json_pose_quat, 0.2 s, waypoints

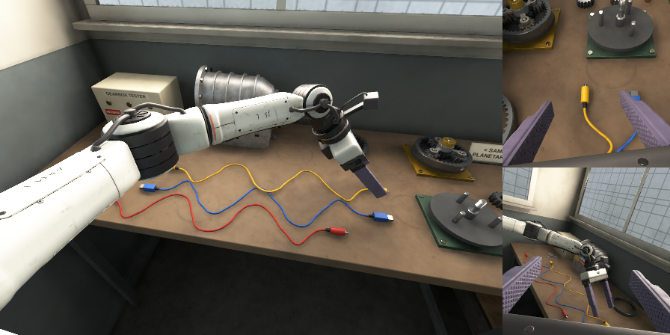R 316 -335 1205, 50 86 -7, 86 -49 14, 128. L 615 -129 912, 19 -66 -73, -96 -28 1, 96. Base. Head 18 42. Camera 150 25 1296, 71 22 -67, 30 -95 0
{"right": {"position": [0.316, -0.335, 1.205], "rotation": [0.300, -0.606, -0.408, -0.613], "gripper": 0.128}, "left": {"position": [0.615, -0.129, 0.912], "rotation": [0.222, 0.745, -0.557, 0.292], "gripper": 0.096}, "base": [0.000, 0.000, 0.000], "head": [0.308, 0.734]}

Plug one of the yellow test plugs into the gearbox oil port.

{"right": {"rotation": [0.299, -0.607, -0.408, -0.614]}, "left": {"position": [0.622, -0.145, 0.901], "rotation": [0.228, 0.725, -0.584, 0.287], "gripper": 0.056}, "head": [0.306, 0.733]}
